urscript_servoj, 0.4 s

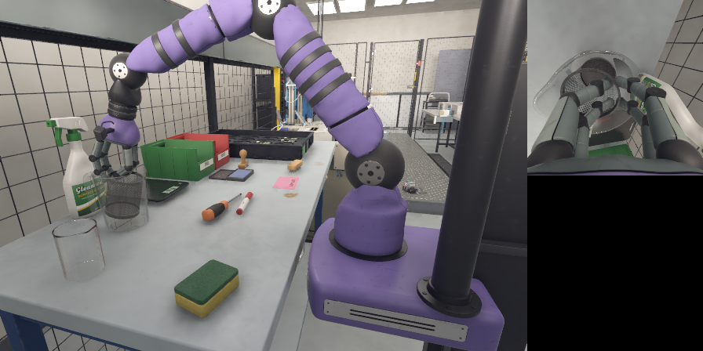R joints 8 30 21 86 -10 47 -2, 662 74 133, 31 9 -95, 91 26 32, 1, tips 18 -10 146, 18 7 146, -18 8 147, -18 -9 146. Torso joints 523. Camera 104 611 339, 29 -91 -30, -96 -29 -2
servoj([0.1474, 0.5295, 0.3586, 1.5027, -0.1804, 0.8199, -0.0408])
rq_move(254)
set_thumb([0.018, -0.010, 0.146])
set_index([0.018, 0.007, 0.146])
set_middle([-0.018, 0.008, 0.147])
set_ring([-0.018, -0.009, 0.146])
set_torso([0.523])

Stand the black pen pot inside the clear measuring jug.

servoj([0.1559, 0.5326, 0.3560, 1.5710, -0.1816, 0.7126, -0.0400])
rq_move(255)
set_thumb([0.019, -0.004, 0.143])
set_index([0.017, 0.001, 0.144])
set_middle([-0.019, 0.002, 0.144])
set_ring([-0.019, 0.000, 0.142])
